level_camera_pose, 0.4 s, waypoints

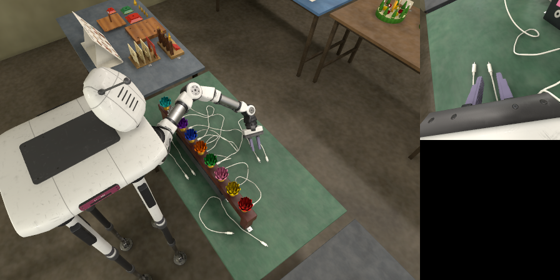R 237 1392 905, 22 70 -68, -95 0 -31, 29. Base. Camera 2248, -2 82 57, 100 2 0
R559848476522570432405500469029 B500500500

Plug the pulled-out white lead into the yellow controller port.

R562859467525570433406501466029
